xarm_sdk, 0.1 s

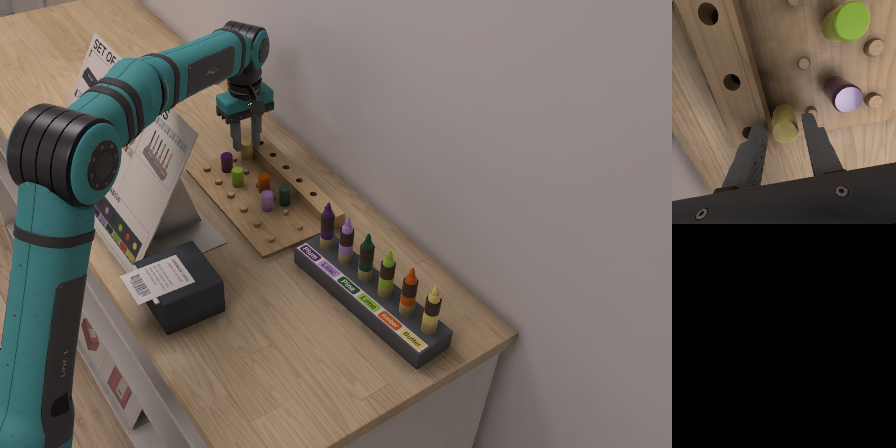R 745 443 51, 0 0 -100, -100 2 0, 35. Base. Camera 61 -710 971, 48 59 -65, 80 -60 5
arm.set_servo_cartesian([745.4, 442.6, 50.8, 179.8, 0.0, -91.3])
arm.set_gripper_position(270)
base.move(0.0, 0.0, 0.0)

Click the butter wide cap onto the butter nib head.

arm.set_servo_cartesian([745.4, 442.6, 47.7, 179.9, 0.0, -91.3])
base.move(-0.2, 0.0, 0.0)
